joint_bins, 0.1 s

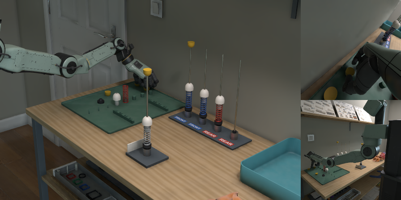R joints -10 61 37 -36 -80 90, 898 29 26, 27 7 -96, 27 -96 0, 23, tips 22 27 129, 22 86 130, 8 52 90, -13 48 79. Torso joints 504. Base. Camera -579 -1685 947, 60 69 -40, 75 -66 1

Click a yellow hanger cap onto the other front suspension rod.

128 128 125 128 131 130 53 128 128 128 128 128 128 128 128 128 128 128 128 128 128 128 128
